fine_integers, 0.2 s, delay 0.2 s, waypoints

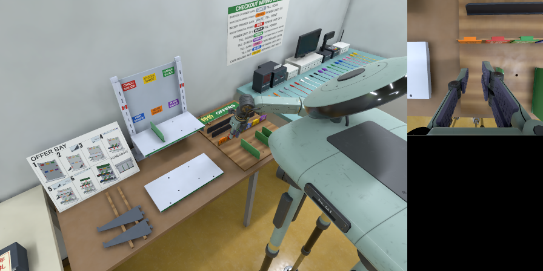R 656 20 134, 26 9 -96, 20 -98 -3, 24. Base. Camera -163 526 983, 69 -28 -66, -41 -91 -5
65552,1955,13426,-30368,-3059,-4128,2400,0,0,0

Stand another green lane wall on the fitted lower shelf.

62694,-3598,11522,-30695,-3126,-3560,2400,-3,10,1
